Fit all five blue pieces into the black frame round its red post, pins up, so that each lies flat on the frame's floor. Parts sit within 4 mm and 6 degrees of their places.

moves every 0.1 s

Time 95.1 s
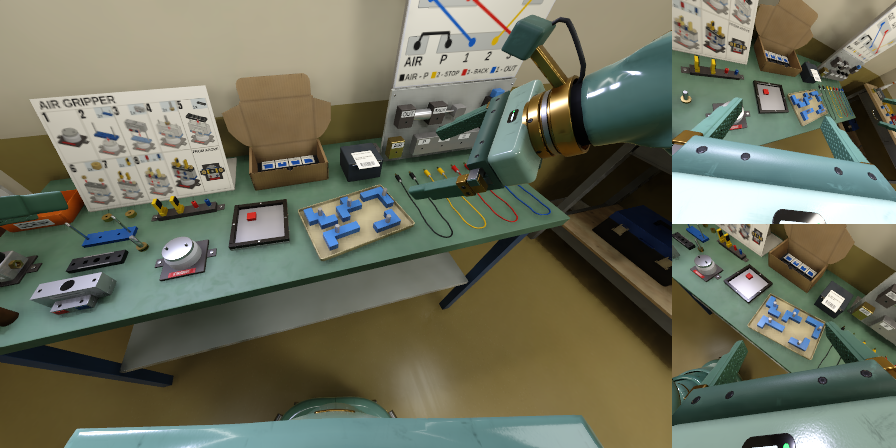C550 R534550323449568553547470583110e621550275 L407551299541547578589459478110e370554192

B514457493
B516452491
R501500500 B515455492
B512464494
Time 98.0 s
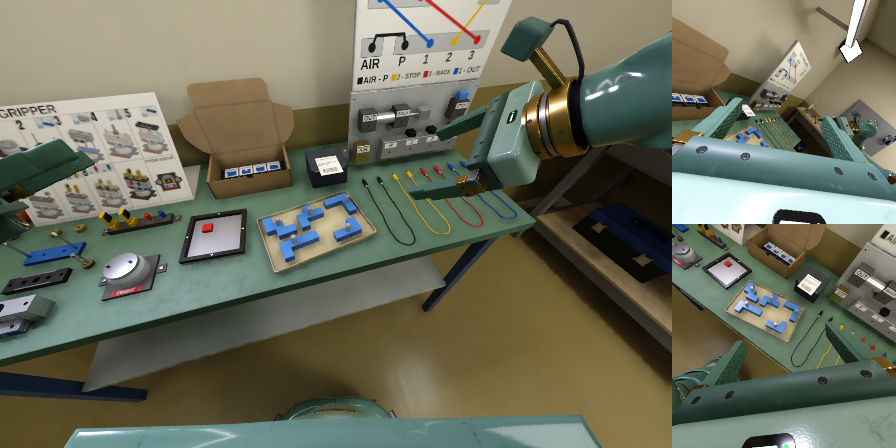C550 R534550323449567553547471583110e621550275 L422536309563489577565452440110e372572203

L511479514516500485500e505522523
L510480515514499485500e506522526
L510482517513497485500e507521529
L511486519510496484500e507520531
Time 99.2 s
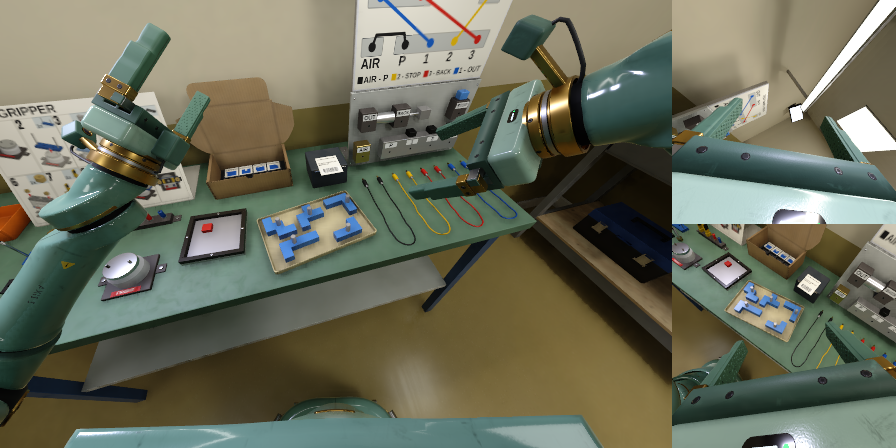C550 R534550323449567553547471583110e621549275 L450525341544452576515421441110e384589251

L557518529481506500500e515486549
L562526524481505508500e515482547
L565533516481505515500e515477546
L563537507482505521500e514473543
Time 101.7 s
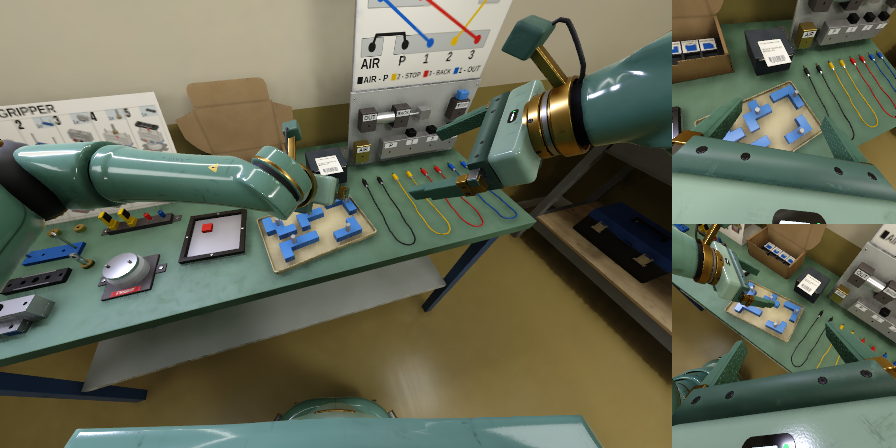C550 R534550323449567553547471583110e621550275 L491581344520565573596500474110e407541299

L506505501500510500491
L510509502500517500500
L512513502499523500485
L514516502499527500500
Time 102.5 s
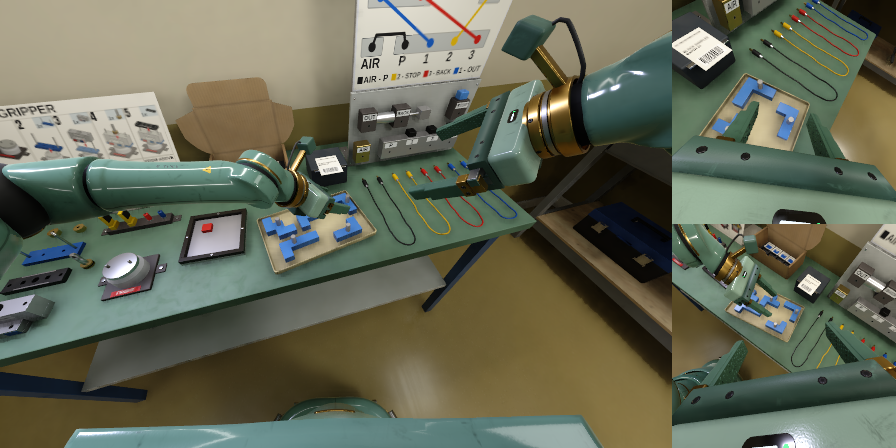C550 R534550323449567553547471583110e621550275 L501593345560567545560500420068e400544295

L503503500500509499500e507465505
Le510459505
L500499499e513460504
Le516463503
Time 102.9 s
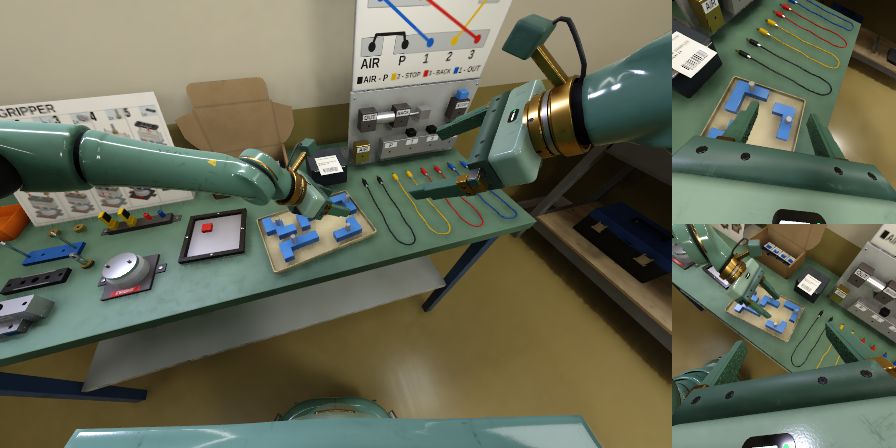C550 R534550323449567553547471583110e621549275 L501594345564566540554500416068e404529297

L500499500500500500500e517467502
Le515474501
Le513478500
Le514482501
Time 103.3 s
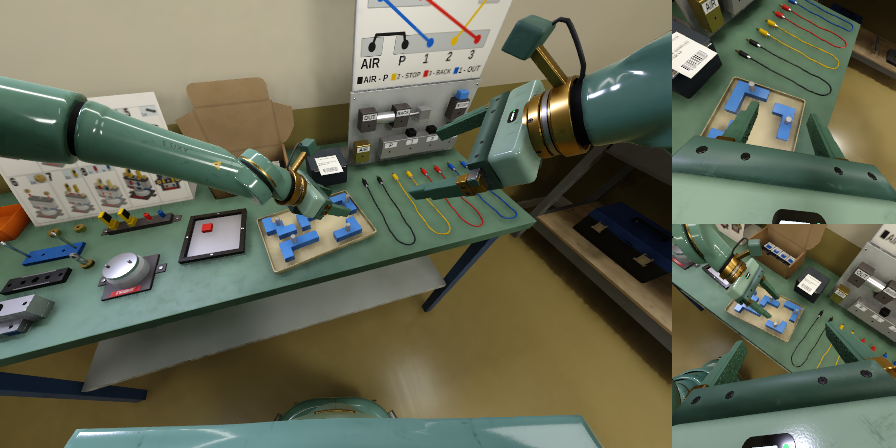C550 R534550323449567553547471583110e621550275 L501595345564566540553500416068e410518298

Le514483500
Le512487500
Le510487499
Le509489499
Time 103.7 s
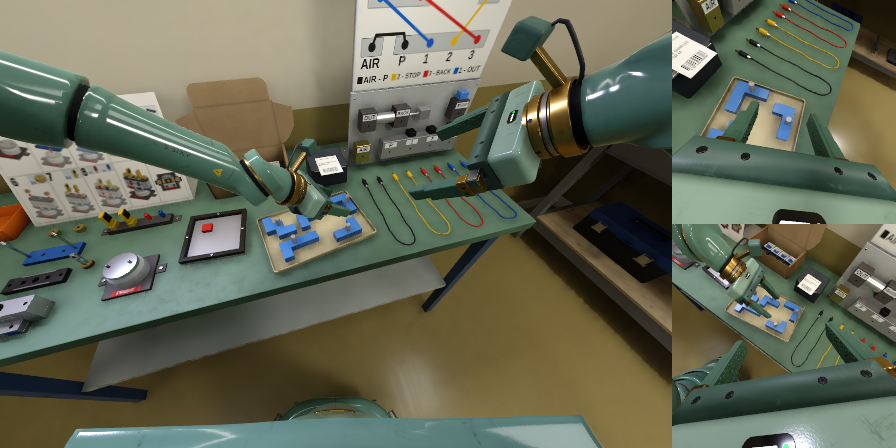C550 R534550323449567553547471583110e621550275 L501595345563566540553500415068e415512298

Le508490499
Le508491499
Le507492499
Le508492499
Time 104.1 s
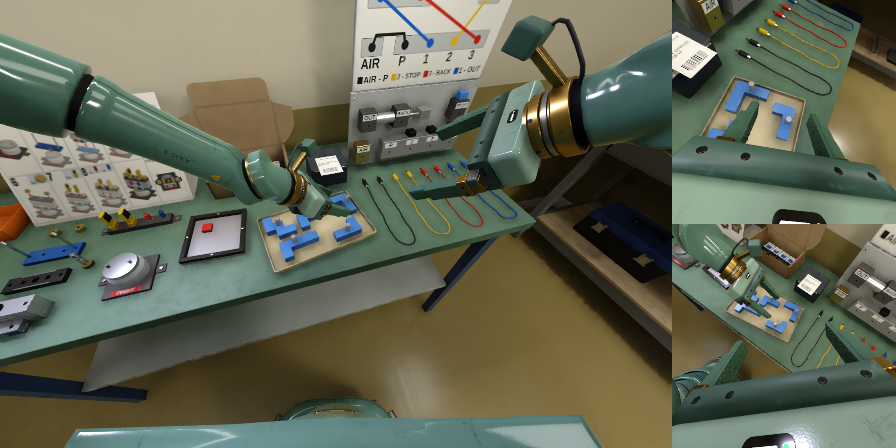C550 R534550323449567553547471583110e621550275 L501595345563566540553500415068e419509298

L500498500e509492499
L500499499500500500484e510492499
L503504499500507499500e496510503
L507512497500519500474
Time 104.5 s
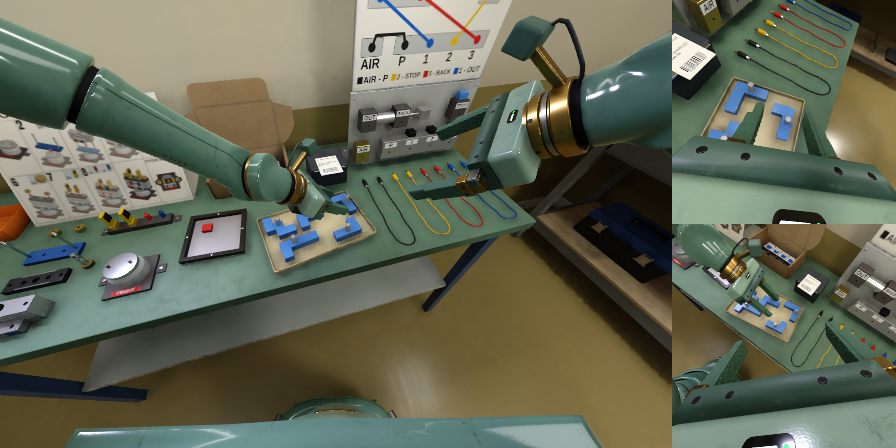C550 R534550323449567553547471583110e621550275 L502595345565566538550500414052e420508298

L505517498500524500500
L502516499500523500494
L501515499500519500500
L502514498500515500500
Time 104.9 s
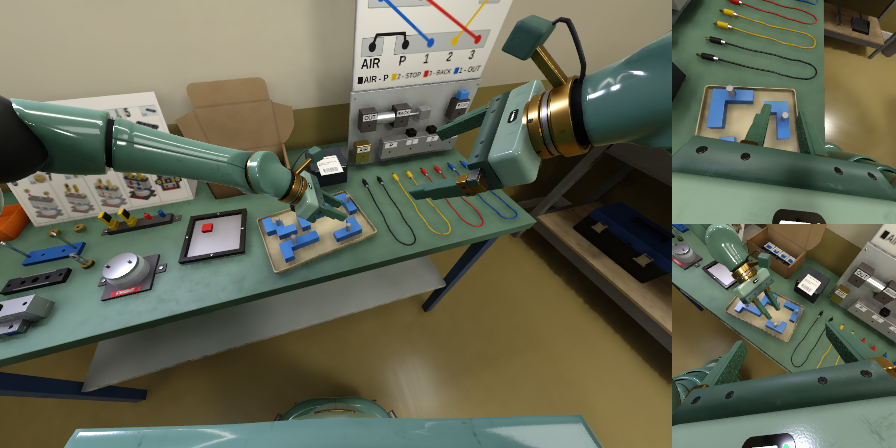C550 R534550323449567553547471583110e622550275 L504602344573566515520500402036e411529300

L503514499500510500500
L502512500500506500500
L501508500
L501503499
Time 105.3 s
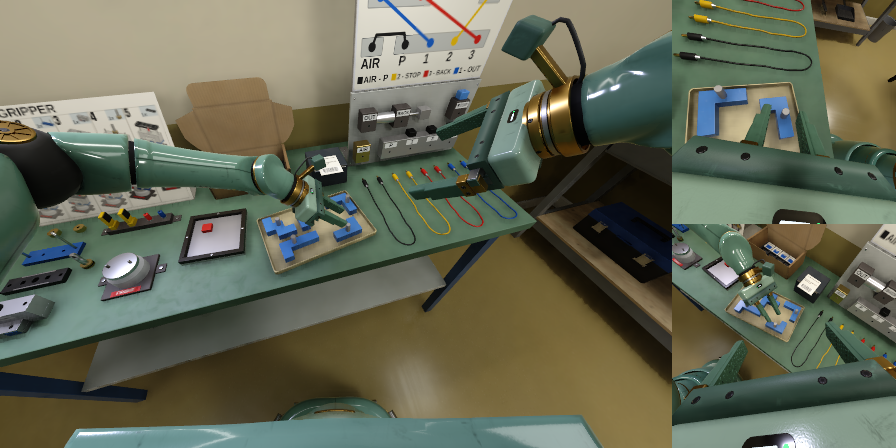C550 R534550323449567553547471583110e621550275 L505607344574566507510500400036e411537301

hold
hold
L501500500
L506501500500501500500
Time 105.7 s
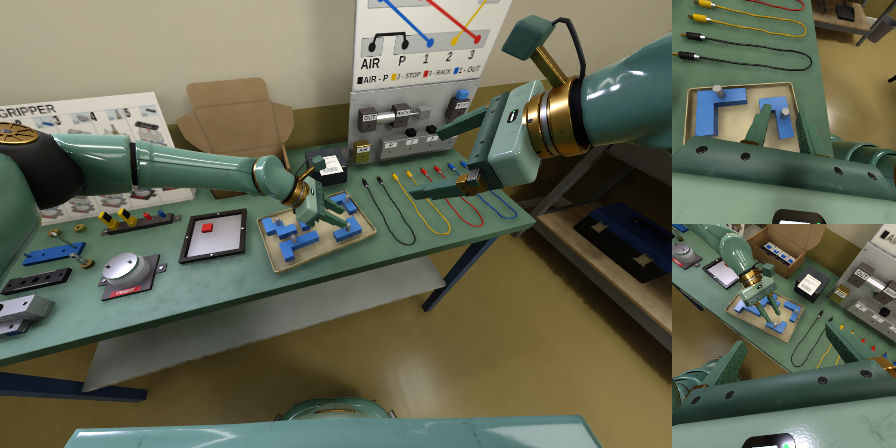C550 R534550323449567553547471583110e621550275 L505607344574566507510500401036e412537301

L511503499
L513508498
L511511499501500499493
L507513499
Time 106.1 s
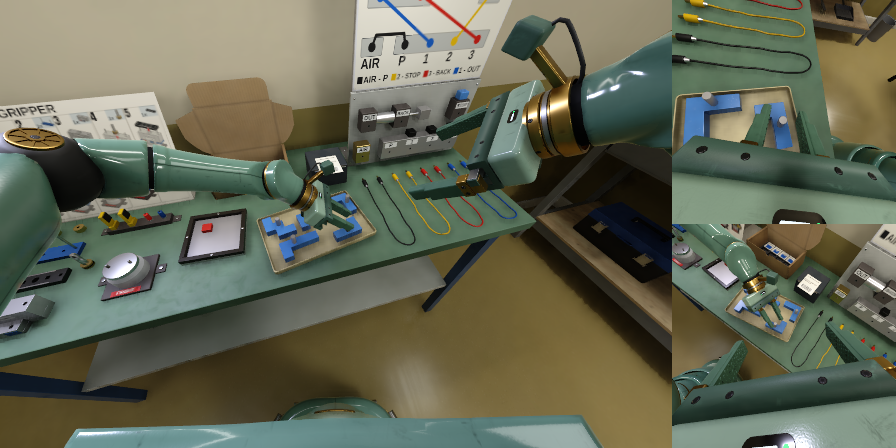C550 R534550323449567553547471583110e621550275 L510610343575566507509500400036e415540302

L502512499500500500490
L500509499
L500505500
hold
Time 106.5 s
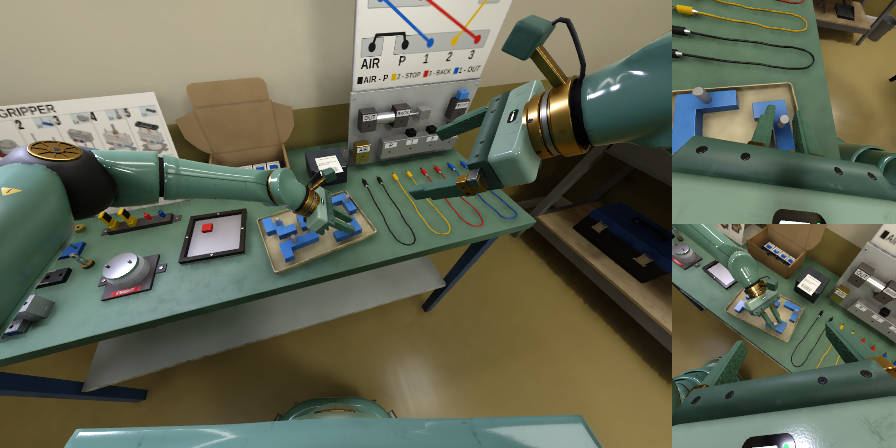C550 R534550323449567553547471583110e621550275 L510614343575566507509500400026e417543302

hold
L500500499500500500496
hold
L500500499500500500478
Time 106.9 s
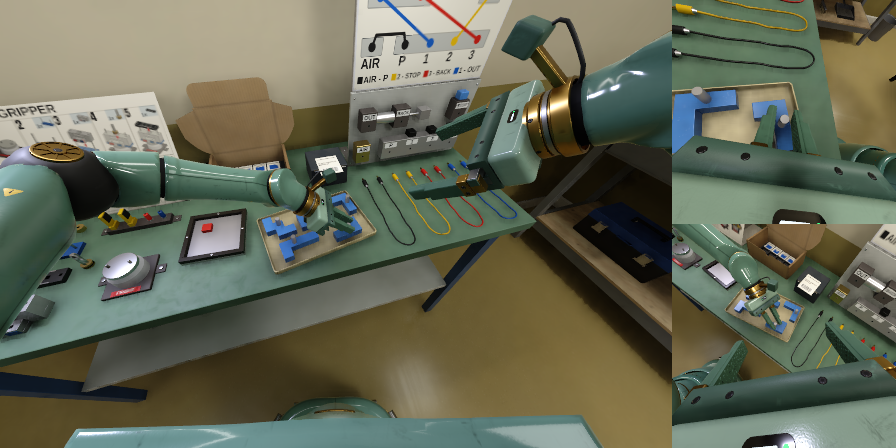C550 R534550323449567553547471583110e621550275 L510615343575566507509500400022e417543302

hold
hold
hold
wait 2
L500489500
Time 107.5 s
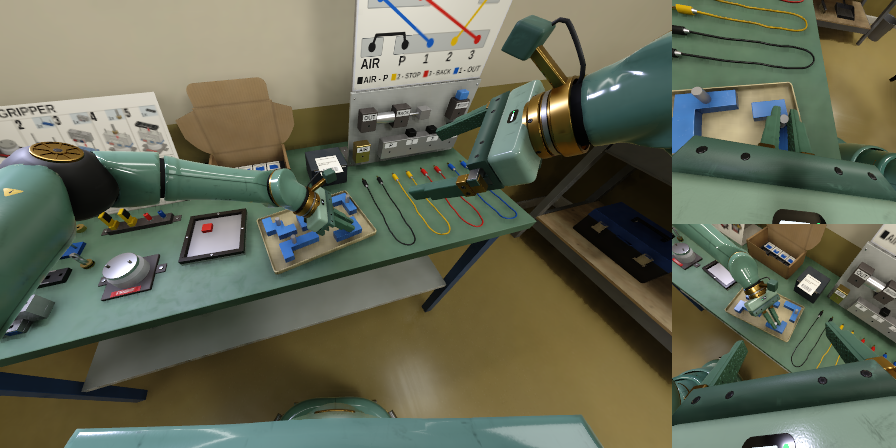C550 R534550323449567553547471583110e621550275 L510614343575566507509500400011e417543302

L498478500500499500500
L492467502500494500500
L484464503500487500500
L476468506500479500500
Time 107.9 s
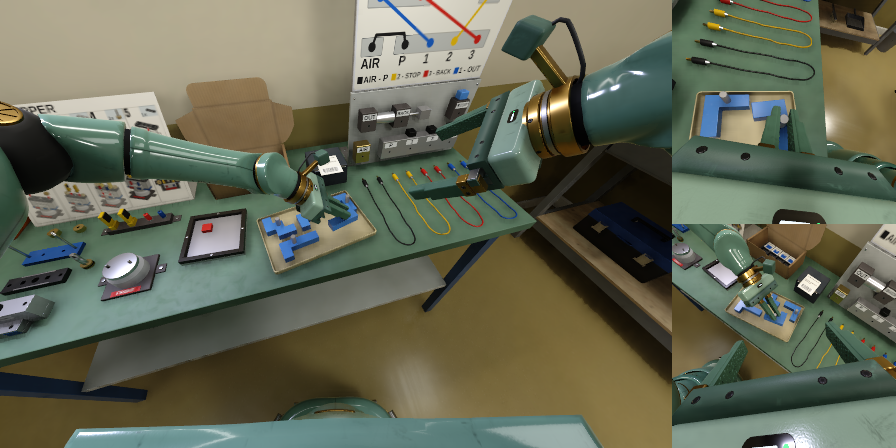C550 R534550323449567553547471583110e621550275 L506601345573566517522500403011e413531301

L470479507500474499500
L469489507500474499500
L471495507500476500500
L473497507500478500500e510472493
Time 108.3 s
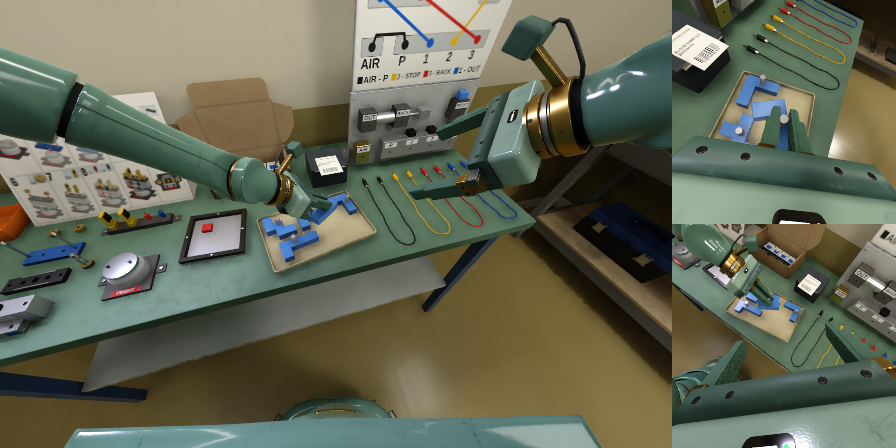C550 R534550323449567553547471583110e621550275 L493597348563565542555500417011e415511297

L472498507500477500500e498487494
L469501506500476501500e492495495
L466501506499474501500e491496495
L464501506499472501500e492498496
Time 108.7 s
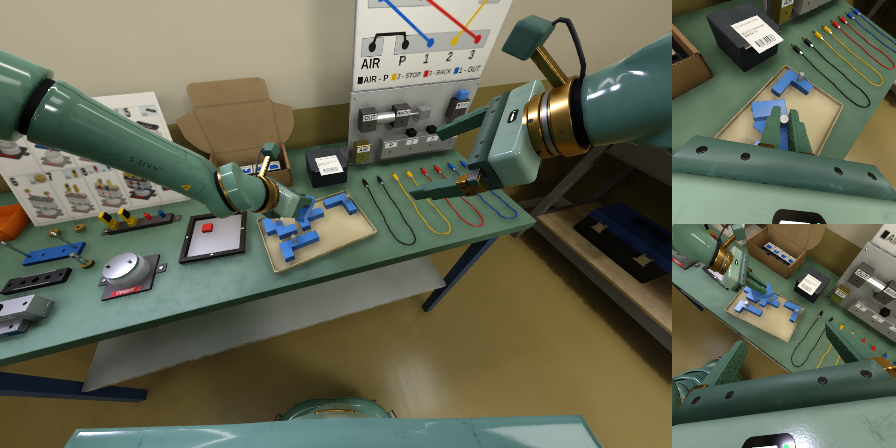C550 R534550323449567553547471583110e621550275 L479597351544566561581499442011e412507294

L463500506500471500500e489503497
L462500506500470500500e484511498
L461500505500470500500e482518499
L461501505500470500500e479522499
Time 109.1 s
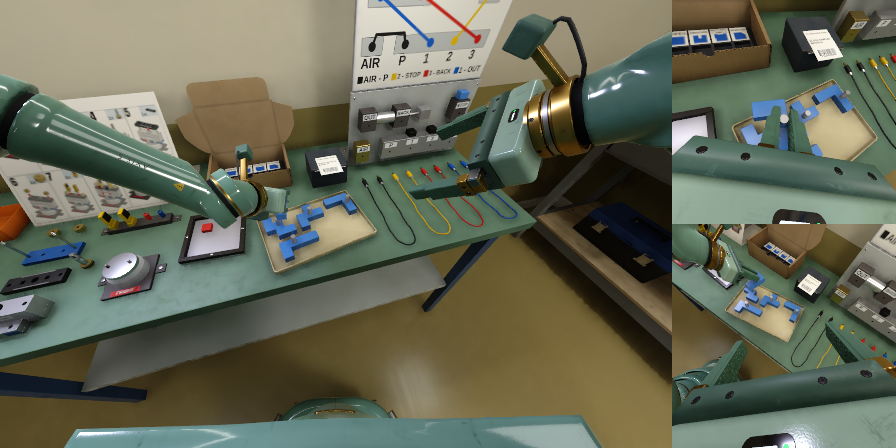C550 R534550323449567553547471583110e621550275 L463597353515566574598500481011e406510293

L461500504500470500500e482527500
L461500504500470500500e484528500
L461500503500470500500e486530500
L461500503501470500500e488530500
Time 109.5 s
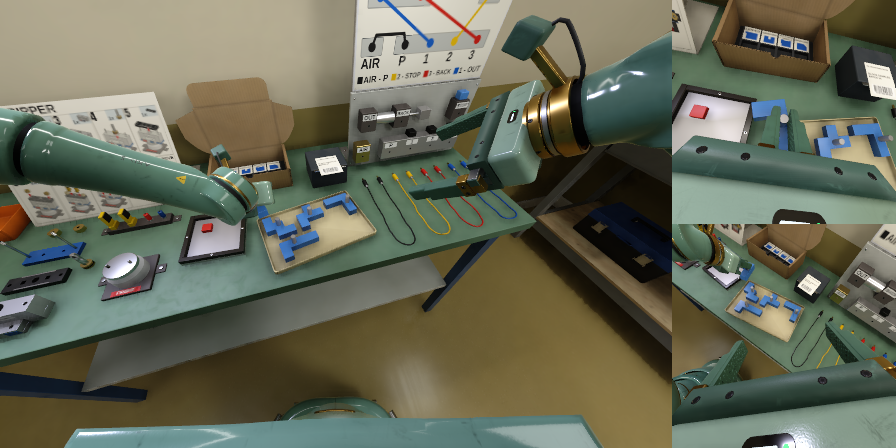C550 R534550323449567553547471583110e621550275 L447597355482567572597500524011e398521293

L460500503501470500500e497519502
L461500502500470500500e504509504
L463499502500470500500e508501505
L463500501500469500500e510500506
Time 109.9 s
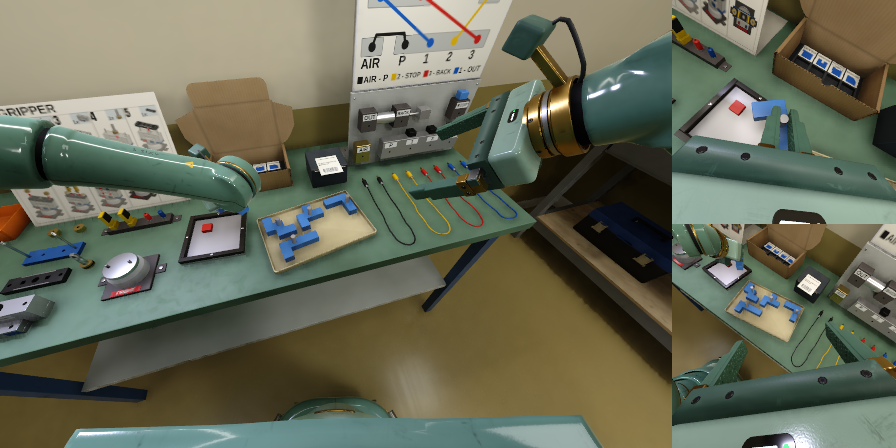C550 R534550323449567553547471583110e621550275 L430597355453567558578500562011e398526294

L462499500501469500500e511498506
L463500499500470500500
L466501500500472500500
L469504500501473500500e506512505
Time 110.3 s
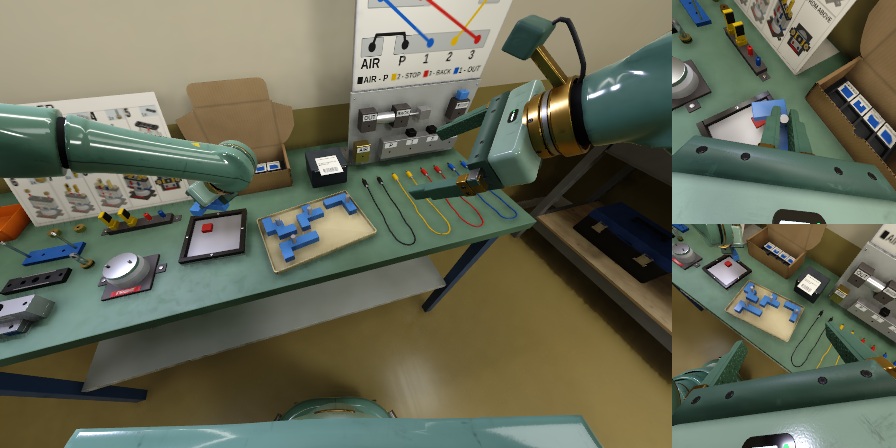C550 R534550323449567553547471583110e621550275 L415598355434567534546500589011e402526296

L472507499501476500500e503517504
L475509498500479500500e505513504
L481512499500484500500
L487515500501488500500
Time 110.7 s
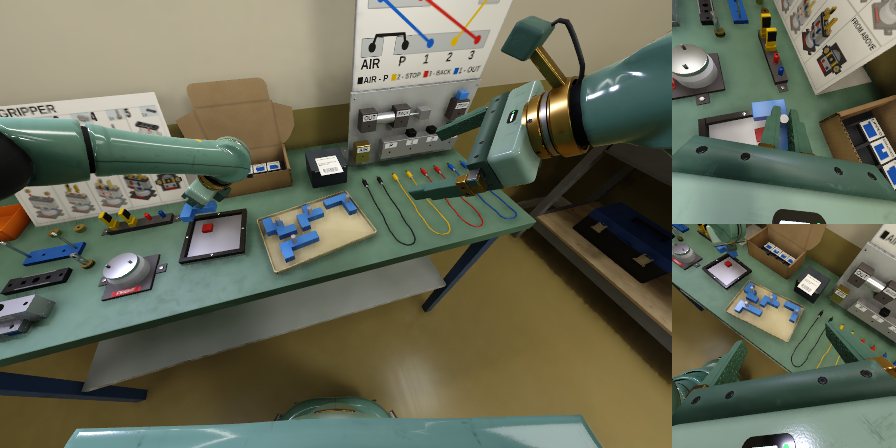C550 R534550323449567553547471583110e621550275 L406603355427567514519500598011e404531297

L492516499500493500500
L496513499500497500500
L499508499
L500505500
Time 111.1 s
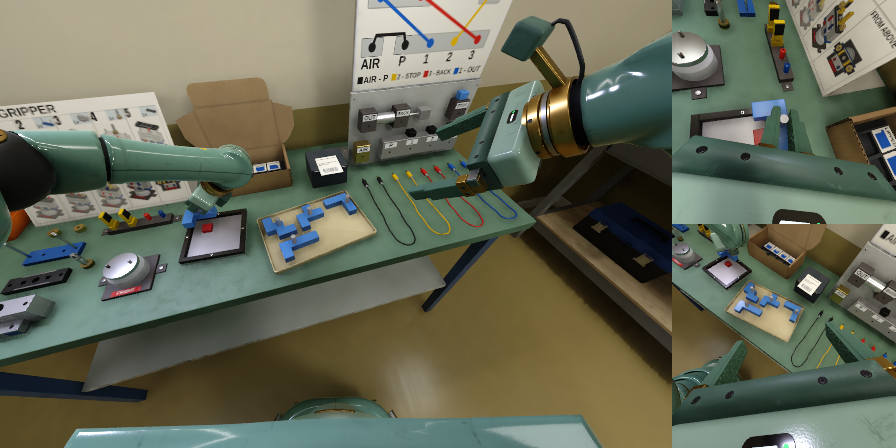C550 R534550323449567553547471583110e621550275 L404608355426567511514500599011e406536298

L500502500
hold
L500500499
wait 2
L500499500
hold
L502500499
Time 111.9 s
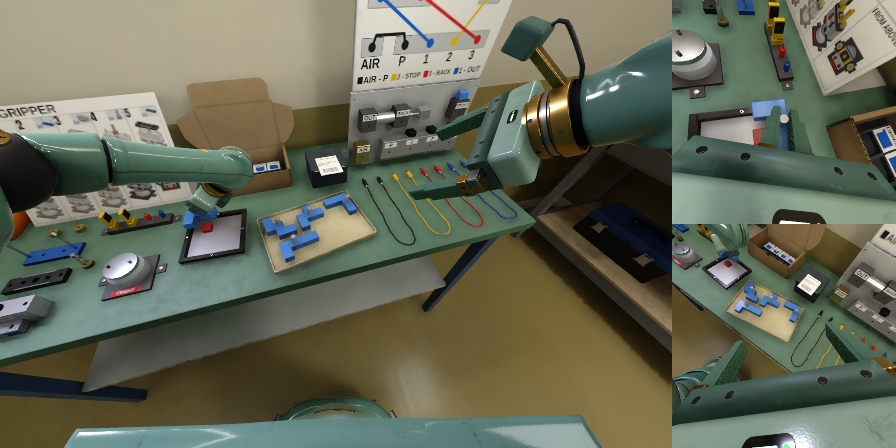C550 R534550323449567553547471583110e621550275 L404609355426567511514500599011e406536299

L504500498
L505501498500501501500
L505501499
L504502499500501500500
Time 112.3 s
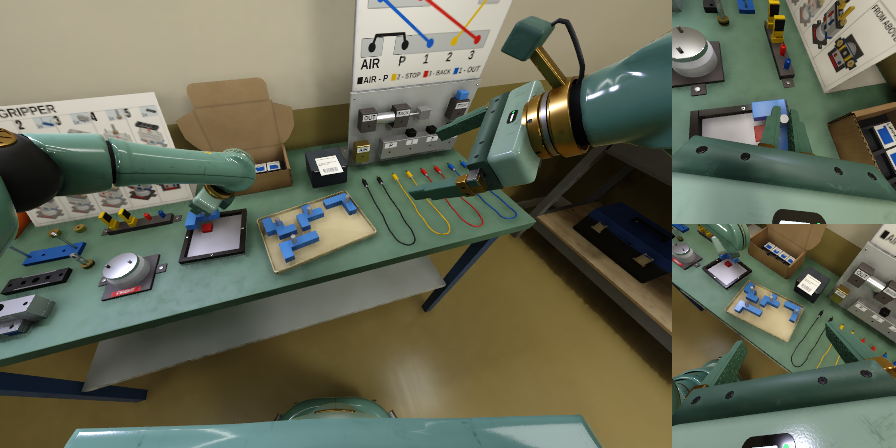C550 R534550323449567553547471583110e621550275 L406609355426566512515500599011e407536299

L503501499
L501502499
L501503499
L500504499
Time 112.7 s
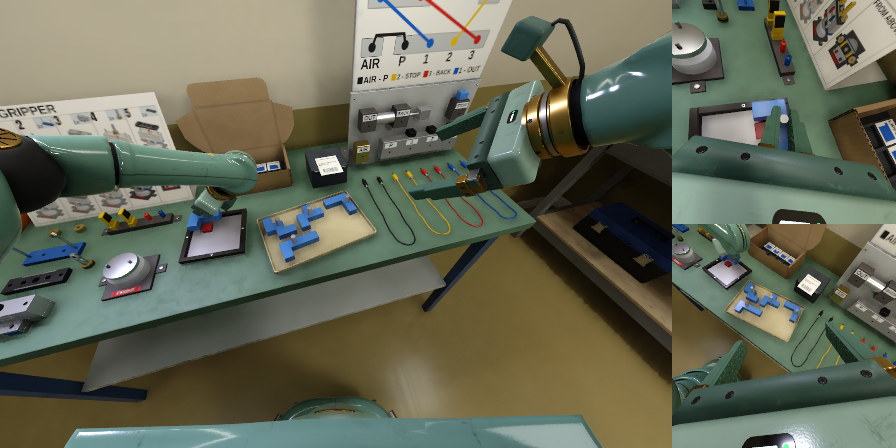C550 R534550323449567553547471583110e621550275 L407610354426566512516500599011e407537299

L500505499
L500505500
L500504500
L500503500
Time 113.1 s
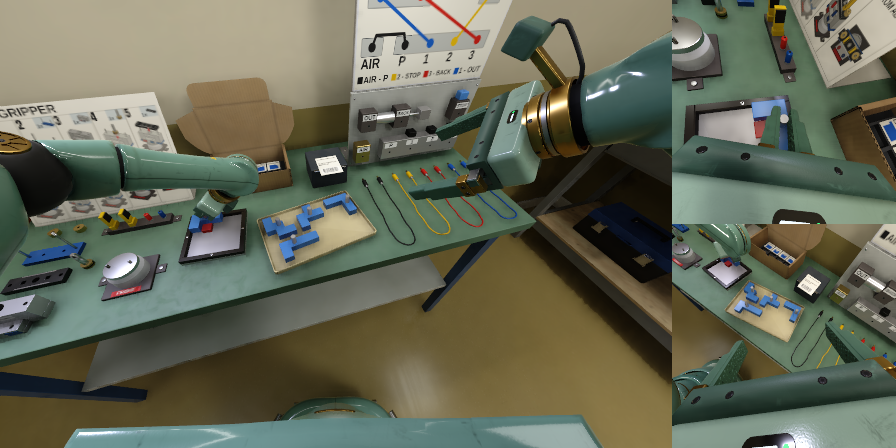C550 R534550323449567553547471583110e621550275 L407613354426566512516500599011e408539299

L499503499
L500502500
L500502500
hold
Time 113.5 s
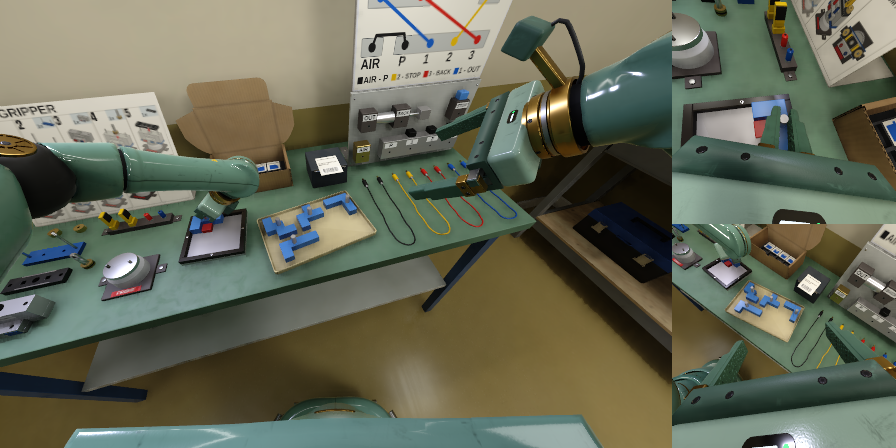C550 R534550323449567553547471583110e621550275 L407614355426566512515500599011e408540300

hold
L499500499500500500513
hold
L500499500
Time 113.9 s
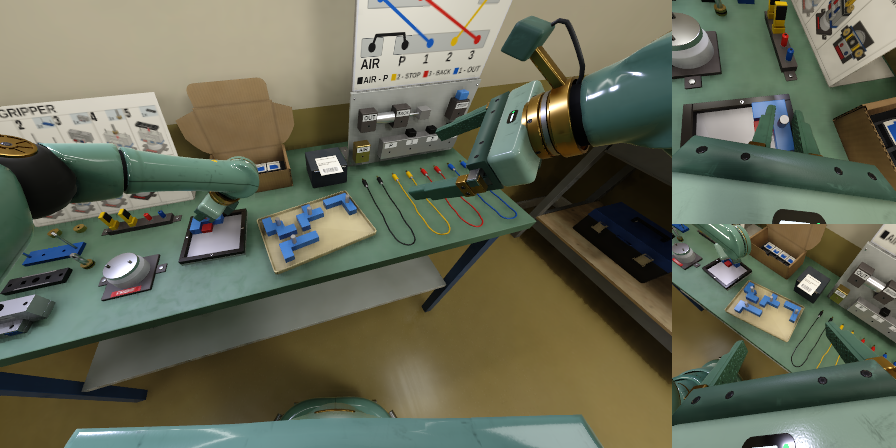C550 R534550323449567553547471583110e621550275 L406614354426566511515500599024e408540299

hold
hold
hold
L500490499
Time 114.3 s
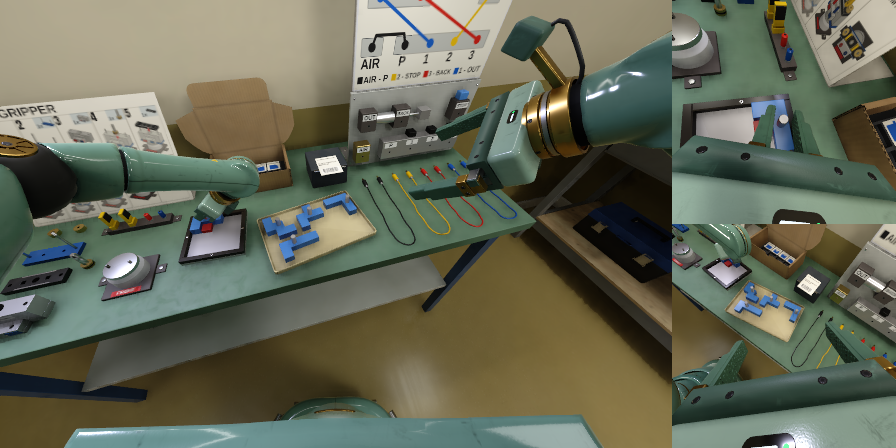C550 R534550323449567553547471583110e621550275 L407614355426566511516500599024e408540299

L502480499
L514474498
L528474496500500500505
L544481495
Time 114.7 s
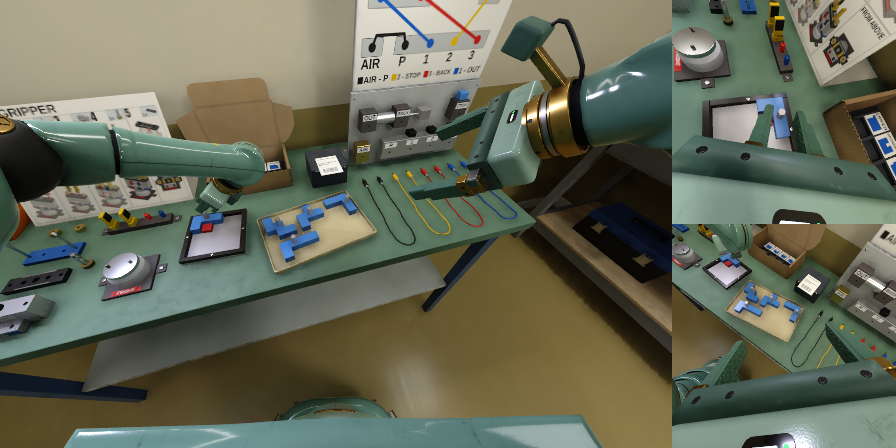C550 R534550323449567553547471583110e621550275 L414603354426566512516500599029e409533300

L554489494500500500504
L559496493500500499500
L558498493
L555500493
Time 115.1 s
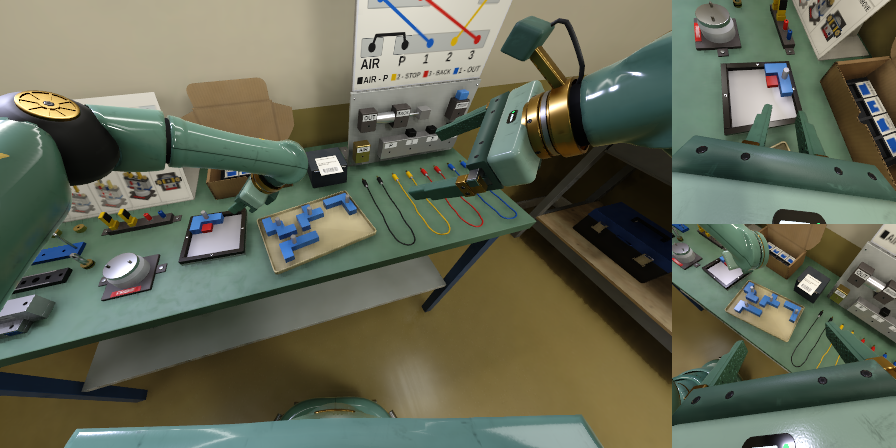C550 R534550323449567553547471583110e621550275 L439602351427567512516500599034e425531304

L550501494
L542502495
L537504496500501499500
L528507496
